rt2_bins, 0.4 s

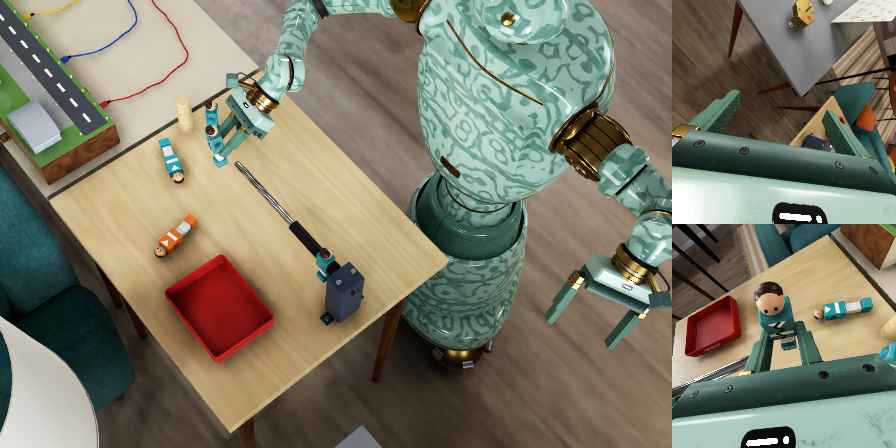R 530 -327 148, 80 -4 -59, -16 -97 -16, 31. L 370 467 396, 63 8 -77, 56 -74 38, 110. Base. Camera 1071 581 1688, -35 -35 -87, -76 64 5

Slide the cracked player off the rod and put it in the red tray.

0 153 140 179 187 145 68 255 128 128 128 128 128 128 0 128 128 128
